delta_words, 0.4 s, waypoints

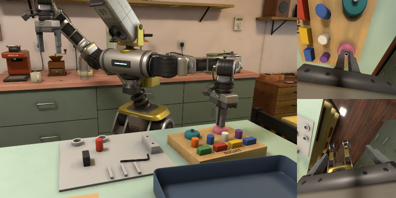R -423 85 1069, 0 100 0, -83 0 56, 110. L 276 334 867, 0 100 0, -31 0 95, 12. Base. Camera 408, 0 27 96, 100 -1 0

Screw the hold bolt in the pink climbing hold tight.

R right 1 L right 2 down 1 away 1 cw 50 close 12 B500500500
